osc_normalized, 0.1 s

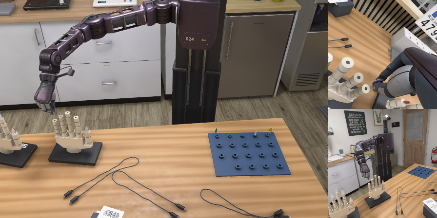R 579 -507 1089, 0 0 -100, 100 -5 0, 0, tips 13 33 105, 14 45 106, 5 37 56, -8 35 50, -18 34 46. Base. Camera 1441 73 1877, -76 -13 -63, -17 99 0

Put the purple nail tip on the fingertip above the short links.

[-0.003, 0.002, -0.014, 0.007, -0.027, 0.000, 1.00, 0.000, 0.000, 0.000, 0.000, 0.000, 0.000, 0.000, 0.000, 0.000, 0.000, 0.000, 0.000, 0.000, 0.000, 0.000, 0.000, 0.000, 0.000]
